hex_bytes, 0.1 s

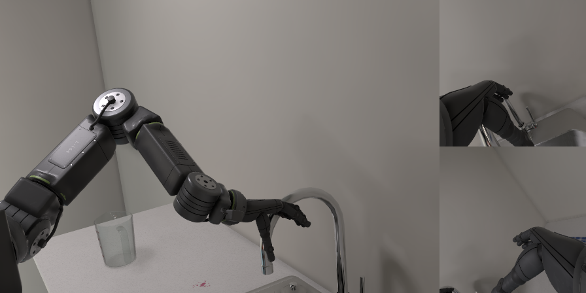R -88 357 515, 50 14 86, 87 -5 -50, 81, tips 13 -10 103, 18 89 104, 3 90 105, -11 90 102, -24 88 86. L 83 435 915, 45 89 -2, -75 37 -55, 81, tips 13 10 103, 18 -89 104, 4 -90 105, -10 -90 102, -24 -87 86. Camera 733, -3 25 97, 99 11 0

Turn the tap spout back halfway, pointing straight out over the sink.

80080080080080080000080080080080080080080080080080080080080080080084B8257A6800800800000800800800800800800800800800800800800800800800
